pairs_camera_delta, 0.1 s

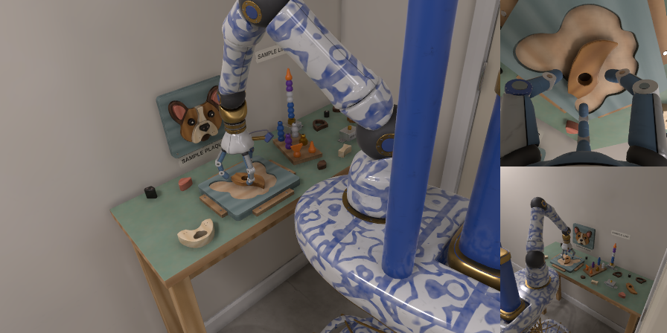R -26 21 1064, 9 83 56, -48 53 -70, 73, tips 0 -44 146, 38 22 147, -38 22 147. Base. Camera 622, -12 -84 -52

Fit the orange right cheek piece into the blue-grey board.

position x=+1 y=+9 z=+5 rotation rx=+0.1 ry=-0.1 rz=+0.1 grip=+1 thumb thumb_x=+0 thumb_y=+0 thumb_z=+0 index index_x=+0 index_y=-1 index_z=+0 middle middle_x=+0 middle_y=+0 middle_z=+0
